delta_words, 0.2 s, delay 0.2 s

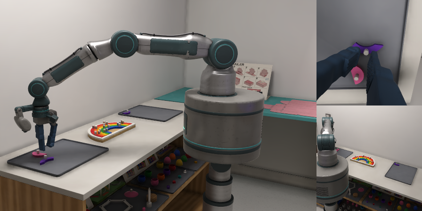R -462 502 1369, 1 100 1, -72 2 -69, 18. Base. Camera 1332, 0 23 97, 100 -2 0

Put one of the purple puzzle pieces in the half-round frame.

R left 7 down 13 away 2 ccw 1 B500500500
